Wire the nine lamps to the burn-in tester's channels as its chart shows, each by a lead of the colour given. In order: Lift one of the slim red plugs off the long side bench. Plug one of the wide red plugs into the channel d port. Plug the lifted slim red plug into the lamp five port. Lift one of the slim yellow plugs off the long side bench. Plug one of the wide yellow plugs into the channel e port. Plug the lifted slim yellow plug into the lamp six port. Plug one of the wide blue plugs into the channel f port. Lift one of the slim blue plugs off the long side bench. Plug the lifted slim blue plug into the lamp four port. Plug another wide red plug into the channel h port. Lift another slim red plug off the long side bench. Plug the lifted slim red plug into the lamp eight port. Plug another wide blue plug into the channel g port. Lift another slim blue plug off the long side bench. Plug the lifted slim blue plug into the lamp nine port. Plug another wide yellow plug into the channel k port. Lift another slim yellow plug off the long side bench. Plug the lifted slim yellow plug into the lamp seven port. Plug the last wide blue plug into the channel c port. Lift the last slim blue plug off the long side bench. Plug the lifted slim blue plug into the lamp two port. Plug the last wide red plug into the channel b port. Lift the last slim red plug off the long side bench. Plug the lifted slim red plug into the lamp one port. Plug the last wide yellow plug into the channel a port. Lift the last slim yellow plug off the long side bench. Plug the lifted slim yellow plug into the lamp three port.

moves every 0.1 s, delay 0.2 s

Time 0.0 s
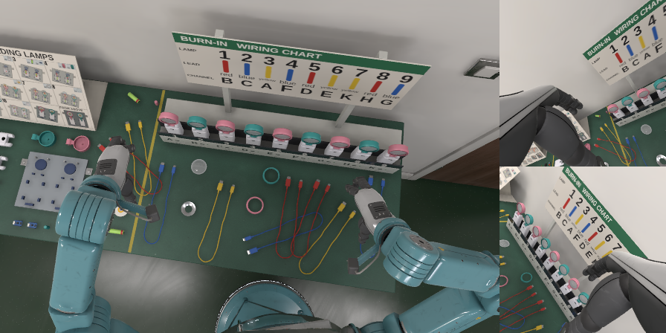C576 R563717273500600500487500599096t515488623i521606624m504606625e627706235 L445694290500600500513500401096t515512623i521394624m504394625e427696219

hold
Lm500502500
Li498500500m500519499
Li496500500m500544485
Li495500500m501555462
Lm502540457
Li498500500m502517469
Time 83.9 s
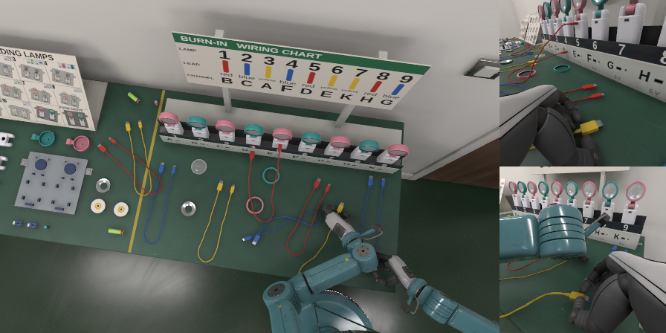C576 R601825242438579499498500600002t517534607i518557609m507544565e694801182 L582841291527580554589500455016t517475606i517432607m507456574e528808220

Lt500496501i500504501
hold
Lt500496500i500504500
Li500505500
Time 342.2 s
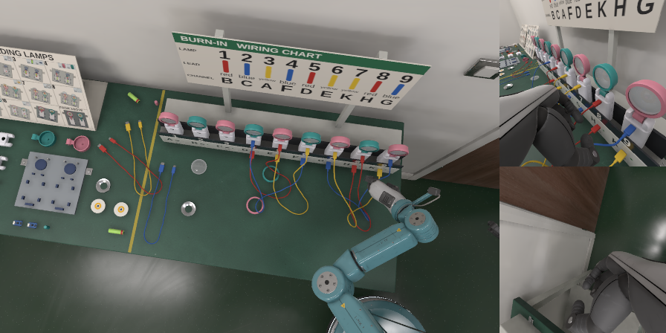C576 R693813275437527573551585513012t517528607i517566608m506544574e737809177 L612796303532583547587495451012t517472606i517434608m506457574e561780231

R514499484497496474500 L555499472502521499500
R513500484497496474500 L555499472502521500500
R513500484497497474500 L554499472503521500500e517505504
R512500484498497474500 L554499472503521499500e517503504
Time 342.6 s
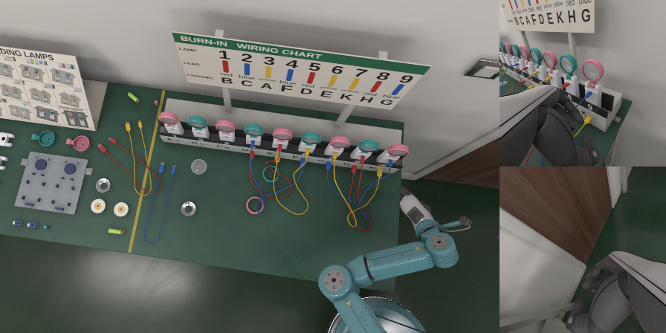C576 R700814268448553568579560514012t517528607i517566608m506544574e742806180 L636796290545581538568497427012t517472606i517434608m506457574e567784232

R512500485498496473500 L551499474502520499500e519504504
R512501485497496474500 L546499476502518499500e519504504
R512501485497497475500 L534499483502513499500e514503503
R510501486498497478500 L521499489501508499500e509501502
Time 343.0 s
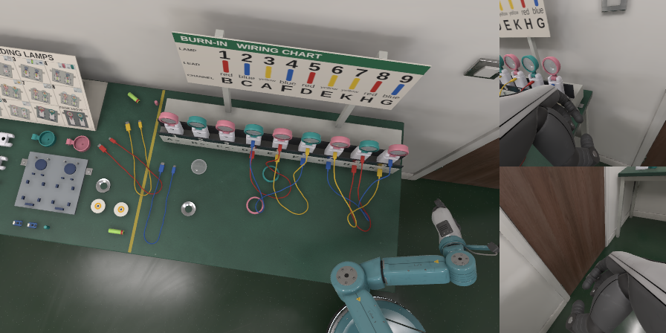C576 R705814262467569564594530517012t517528607i517566608m506544574e745804182 L655795279554580528547499412012t517472606i517434608m506457574e573785233

R507501490498498484500 L510500495500504500500
R505501494499499490500 L503500498500502500500
R502500498499499495500
hold
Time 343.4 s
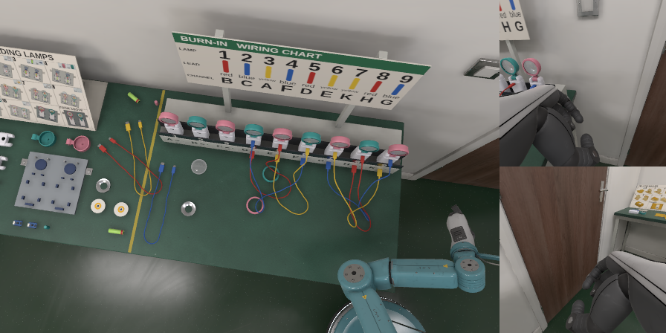C576 R710815256487578561598501520012t517528607i517566608m506544574e748801184 L664795275557579523537500407012t517472606i517434608m506457574e578785234

hold
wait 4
R499501500
hold
hold
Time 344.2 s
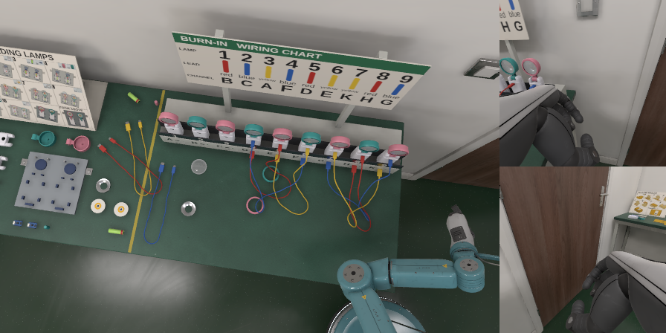C576 R710815256488579560598500520012t517528607i517566608m506544574e748801184 L663795275557579523536500407012t517472606i517434608m506457574e578786234

hold
B500502500
B500508501
B501517503
B502527505
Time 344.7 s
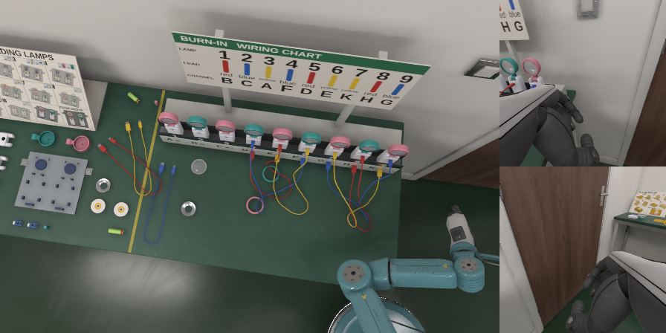C576 R709815256487579560598500520012t517528607i517566608m506544574e747801184 L663795275557579523537500407012t517472606i517434608m506457574e577786234

B502535506
B503542507
B503548507
B503554508
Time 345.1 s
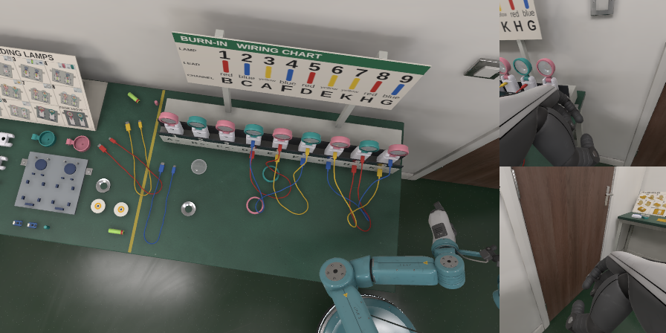C576 R692815260486579560598500522012t517528607i517566608m506544574e731801189 L645795279557579524538500408012t517472606i517434608m506457574e560786236

B503559510
B504563511
B504566511
B504567511
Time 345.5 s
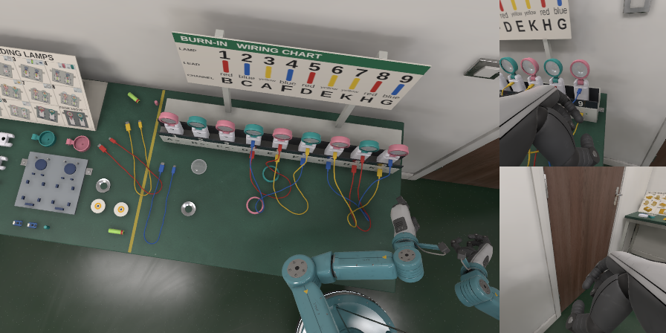C576 R667815266485579560597500525012t517528607i517566608m506544574e712801195 L620795283556579525541500409012t517472606i517434608m506457574e540786238

B504567511
B504566510
B504564510
B503560510
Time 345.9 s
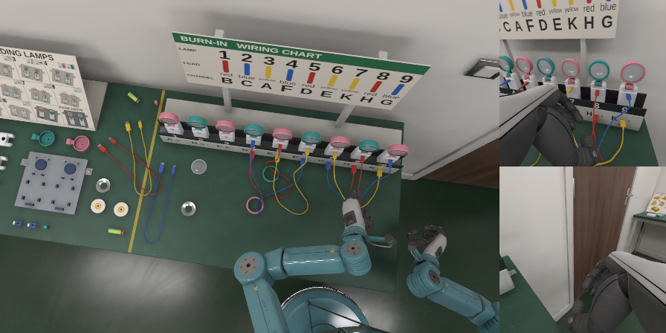C576 R629815274483579559596500528012t517528607i517566608m506544574e673801205 L581795289555579527544500410012t517472606i517434608m506457574e499786241

B503556509
B503551508
B503544507
B502537506
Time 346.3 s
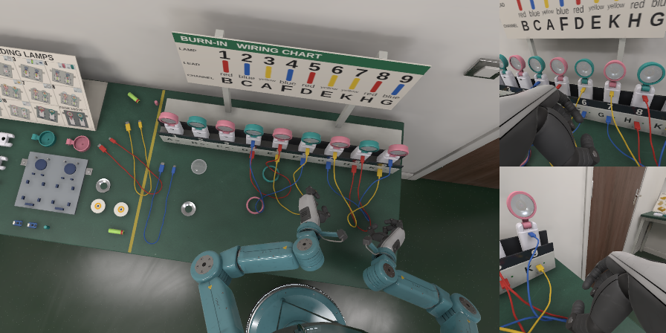C576 R604815278481579558595500531012t517528607i517566608m506544574e652801210 L555795291555579529546500411012t517472606i517434608m506457574e478786242

B502529505
B502521504
B501512502
B500505501
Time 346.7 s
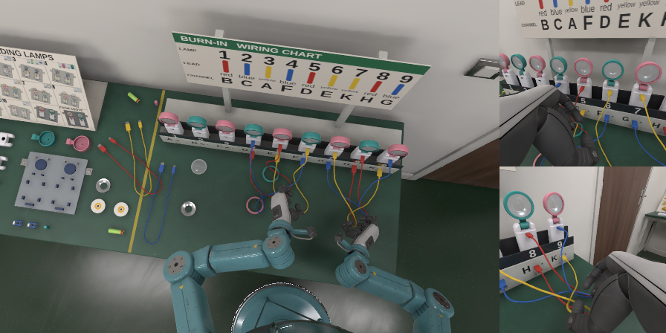C576 R586815280480579558595500532012t517528607i517566608m506544574e634801213 L538795293554579530548500412012t517472606i517434608m506457574e459786242

B501506501
B503513502
B504523504
B506532506
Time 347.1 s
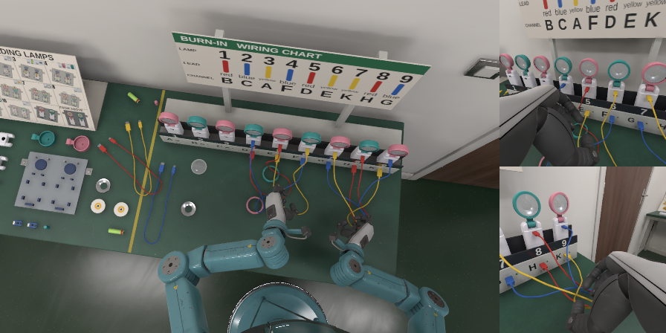C576 R582815281480579558594500533012t517528607i517566608m506544574e628801215 L533795294554579530548500412012t517472606i517434608m506457574e453786242

B507540507
B509546507
B510552508
B511557510
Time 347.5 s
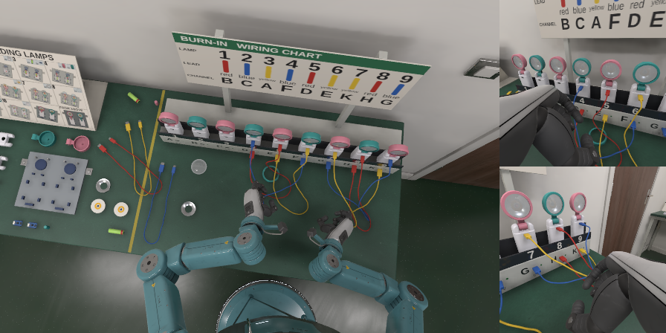C576 R565815285479579558594500534012t517528607i517566608m506544574e616801218 L517795297553579531550500413012t517472606i517434608m506457574e440785243

B511561511
B511564511
B512566511
B512566511
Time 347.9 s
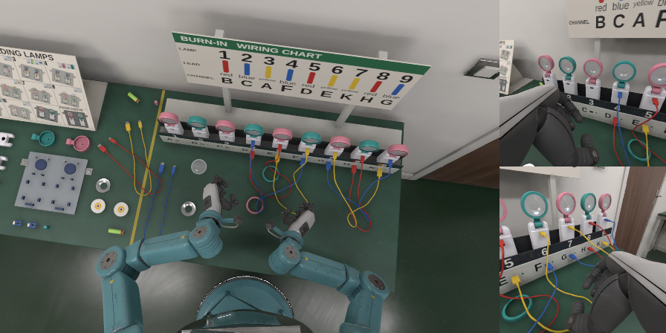C576 R531815292477579557593500538012t517528607i517566608m506544574e581801228 L482795302552579533553500415012t517472606i517434608m506457574e405786246

B512565511
B512564511
B512561510
B511557509
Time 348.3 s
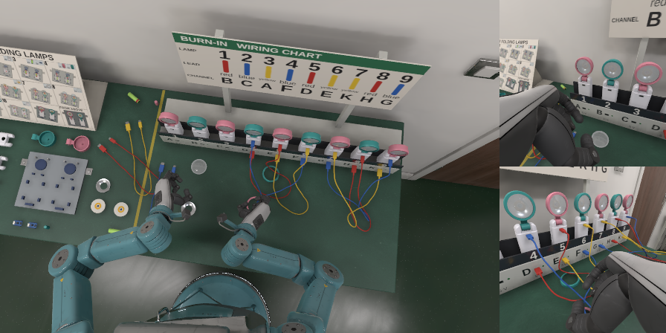C576 R497815297475579556591500541012t517528607i517566608m506544574e550801235 L448795306551579535556500417012t517472606i517434608m506457574e373786247

B509553509
B508547508
B507540507
B506532506
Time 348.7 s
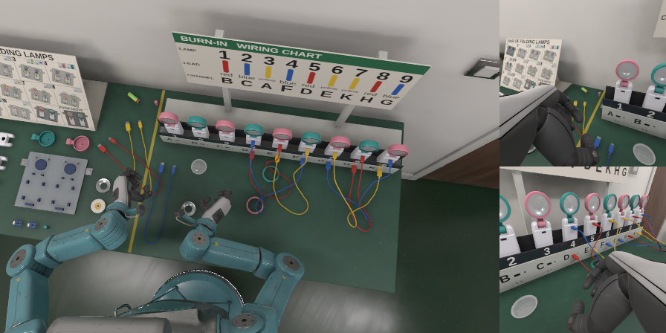C576 R470815301473579555590500543012t517528607i517566608m506544574e524801240 L420795308550579536558500419012t517472606i517434608m506457574e347786248

B505524504
B504516503
B502508501
hold
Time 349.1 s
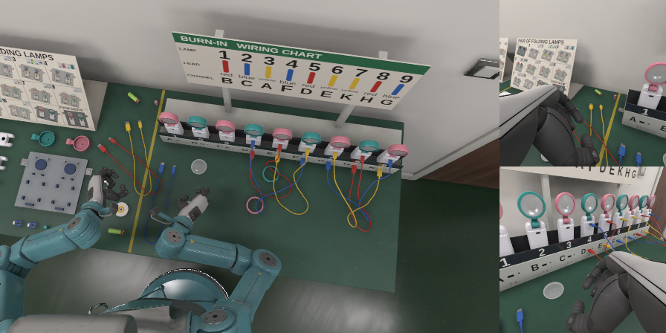C576 R456815303473579555589500545012t517528607i517566608m506544574e511801243 L406795309550579537559500419012t517472606i517434608m506457574e334786248

hold
hold
hold
R505497503500499500500 L504507503500497500500
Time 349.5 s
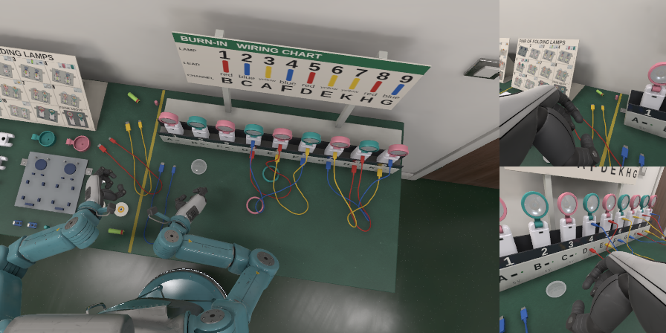C576 R456815303472579555589500545012t517528607i517566608m506544574e511801243 L407795309549579537559500419012t517472606i517434608m506457574e334786248

R513493507500497500500 L510516506500492500500
R525487513500494500500 L519531511499485500500
R535482518500492500500 L527543516499479500500t500503501i500497500e551516505
R543479522500490500500e549468494 L532551519499475501500e563514504
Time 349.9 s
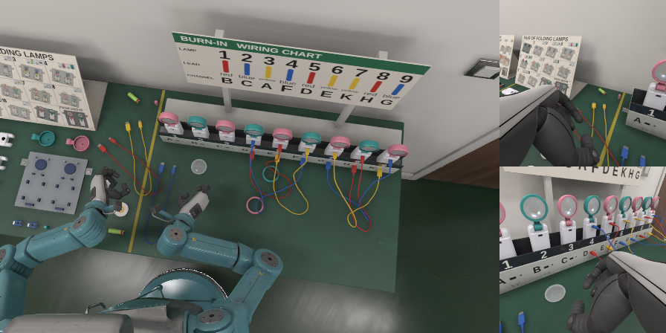C576 R460813305471579554588500548012t517528607i517566608m506544574e514800243 L409800311546579540566500425012t517472606i517434608m506457574e338787248

R546476524500489500500e551460491 L533553520500474501500t500502500e569508502
R546475524500489500500e549456487 L528551516500477501500e560498504
R545475523501490500500e543455484 L521543511500483501500e545489507
R543476522501490501500 L511529507500490500500e526489506
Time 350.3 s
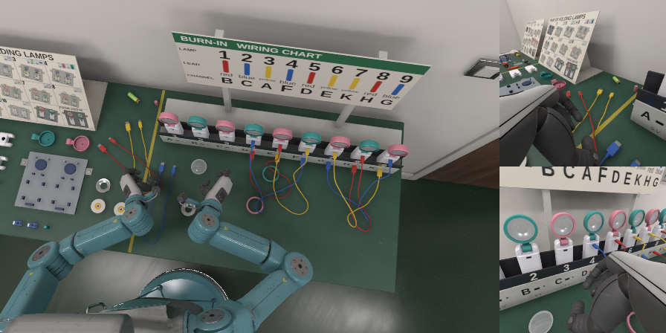C576 R480803315463579548579500561012t517528607i517566608m506544574e538783239 L423824320527580553589500455016t517475606i517431608m506457574e368792250

R539479520500491501500 L504516503e511494503
R529484515500493500500 L500508501500499500500e502498501
R518490509
R509495505500499500500 L500500500
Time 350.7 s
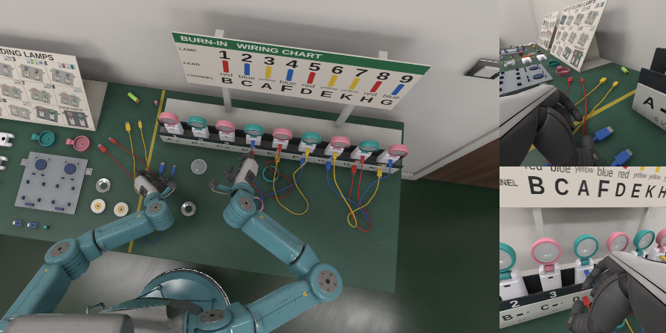C576 R496794323456579543570500571012t517528607i517566608m506544574e550766233 L425833322522580556593500464016t517475606i517431608m506457574e376789251

hold
R500500500
hold
hold
hold
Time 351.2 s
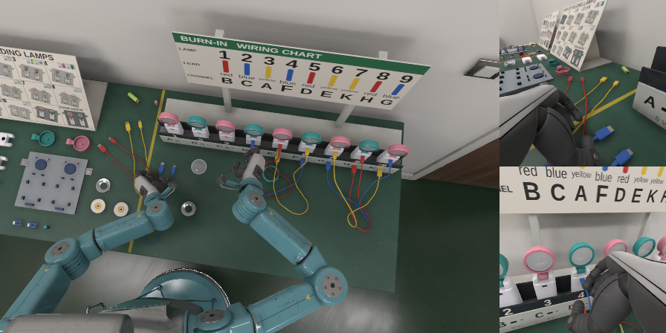C576 R498792324456579542570500572012t517528607i517566608m506544574e551764232 L425833322522580556593500464016t517475606i517431608m506457574e376789251

L501500500
R501501500
hold
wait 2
L501504503
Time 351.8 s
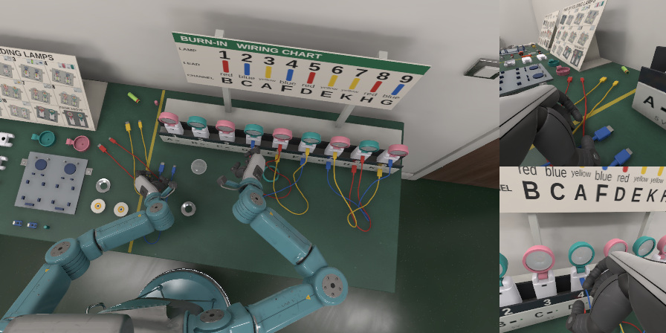C576 R498793324456579542570500572012t517528607i517566608m506544574e551764232 L426833322522580556593500464016t517475606i517431608m506457574e376789251

L502508505e504496503
L504514509500501500500e507493504
L504517512e512494502
L504516511500501500500e514496499
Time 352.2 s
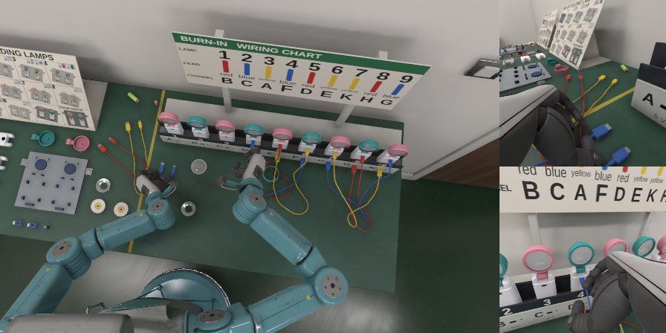C576 R499793324456579542570500572012t517528607i517566608m506544574e551764232 L427836324522580556593500463016t517475606i517431608m506457574e378788252

L504513508
L502508506
L500506503
L500506503t501496501i500505500
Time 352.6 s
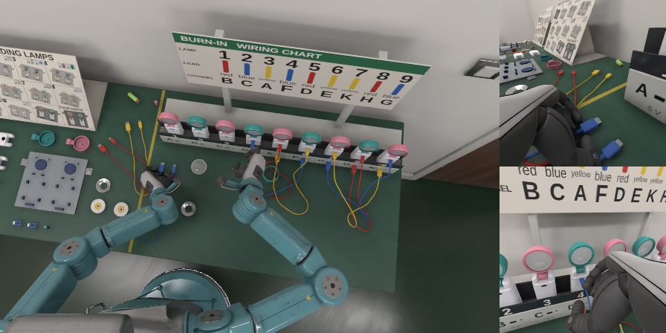C576 R498792324456579543570500572012t517528607i517566608m506544574e551764232 L428840328523580556592500462015t517474605i517431607m506457574e383786252

hold
hold
Li500504501
Lt499497500i500504501
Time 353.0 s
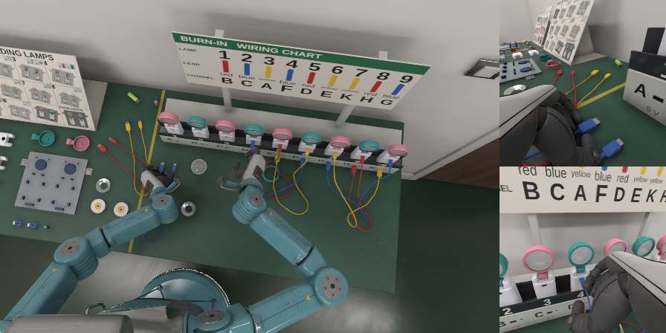C576 R498793324456579543570500572012t517528607i517566608m506544574e551764232 L428841328523580556592500462012t518472606i518434607m506457574e384786252

L500506500t499497500i500504501
Lt499496500i500504501
Lt499496500i500504501
Lt499496500i500505500
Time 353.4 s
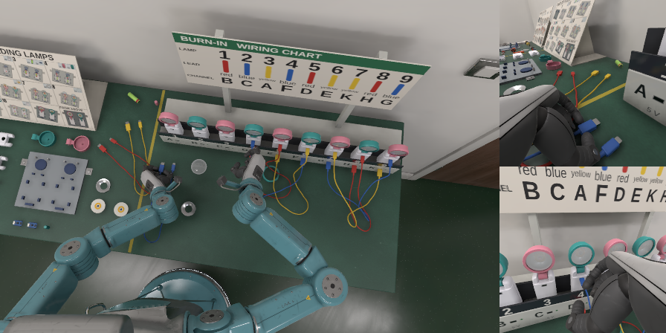C576 R498793324456579543570500572012t517528607i517566608m506544574e551764232 L428840329522580556593501462009t518470607i518437608m506457574e384786252

Lt499497500
Lt499500500i500501500
Lt499499499i500502499m500500499
Lt500497498i501504498m500500497
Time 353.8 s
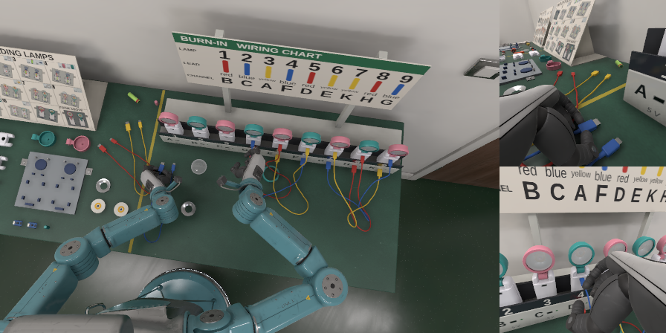C576 R498793324456579543570500572012t517528607i517566608m506544574e551764232 L428840329522580556593501462005t518468607i518439608m506457574e384786252

hold
L501504499m500500497
L501501499m500500497
L501495499
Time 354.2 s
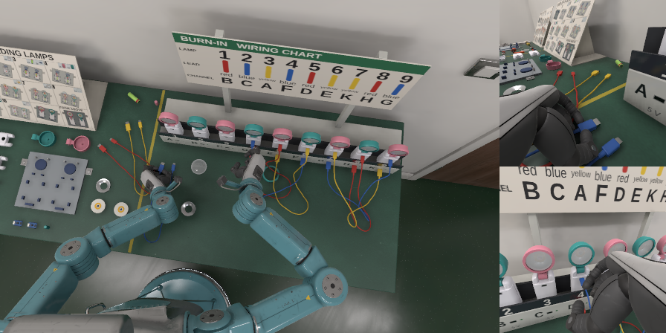C576 R498793324456579543570500572012t517528607i517566608m506544574e551764232 L428841329522580556593501462004t519467605i519439606m506456572e384786252

L501486500m500500497
L500479500m500500497
L499480500t499500500i500502500m500500497
L499487500
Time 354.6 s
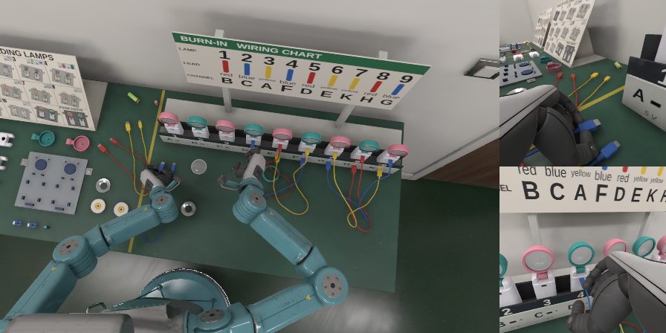C576 R499793324456579543570500572012t517528607i517566608m506544574e551764232 L428836328523580556593500462004t518467605i518439607m506456568e382785253

L500494500m500500501
hold
hold
hold
